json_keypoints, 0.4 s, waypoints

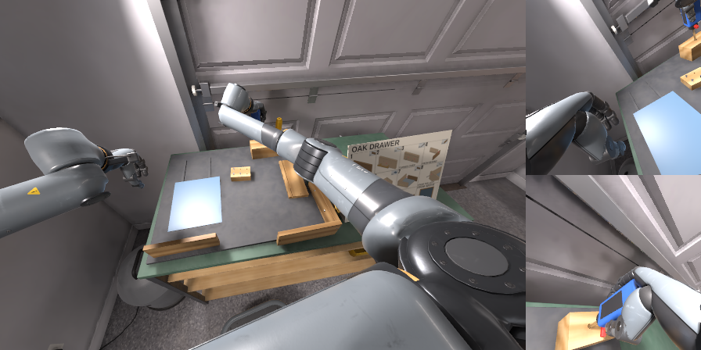R 788 -222 203, 7 -18 -98, 72 -67 18, 36, tips 8 20 122, 25 68 124, 6 75 125, -14 65 121. L 558 207 240, 1 0 -100, -100 1 -1, 30, tips 17 -24 123, 26 -70 125, 6 -70 124, -15 -70 121. Base. Camera 118 -25 636, 63 -22 -75, -33 -94 0
{"right": {"points": [779.6, -199.9, 320.7, 768.0, -203.0, 198.2, 808.0, -240.2, 207.9], "thumb": [8.0, 19.7, 122.0], "index": [25.4, 68.1, 124.5], "middle": [5.6, 75.3, 124.9], "ring": [-14.2, 65.4, 120.8]}, "left": {"points": [556.8, 206.8, 360.2, 533.4, 206.9, 239.9, 583.1, 206.3, 240.5], "thumb": [16.9, -23.7, 123.4], "index": [25.6, -69.6, 124.9], "middle": [5.6, -70.1, 124.4], "ring": [-14.7, -70.5, 120.8]}, "base": [0.0, 0.0, 0.000]}

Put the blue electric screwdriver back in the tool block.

{"right": {"points": [782.1, -202.7, 300.0, 774.1, -208.2, 178.6, 803.4, -235.5, 184.7], "thumb": [21.4, 64.8, 103.9], "index": [23.7, 42.7, 114.6], "middle": [5.6, 58.6, 119.7], "ring": [-14.3, 59.7, 118.9]}, "left": {"points": [561.6, 205.8, 358.4, 537.5, 206.0, 238.2, 587.4, 205.4, 238.6], "thumb": [16.8, -23.8, 123.4], "index": [25.7, -69.5, 124.9], "middle": [5.6, -70.0, 124.9], "ring": [-14.6, -70.4, 120.8]}}
